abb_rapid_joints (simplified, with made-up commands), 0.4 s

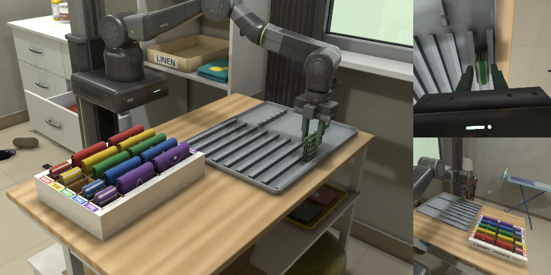R joints -11 79 22 0 79 100, 819 80 79, 0 0 -100, 100 2 0, 34. Torso joints 471. Base. Camera 1324 -944 638, -59 66 -45, 74 67 1
MoveAbsJ [-11.0,79.1,21.6,-0.2,79.0,100.1], v10, fine, tool0;
g_MoveTo 34.3;
Set_torso [470.7];
Set_base [0.0,0.0,0.0];

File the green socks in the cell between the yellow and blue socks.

MoveAbsJ [-11.0,79.1,21.6,-0.2,79.1,100.1], v10, fine, tool0;
g_MoveTo 15.3;
Set_base [0.0,-0.1,0.0];
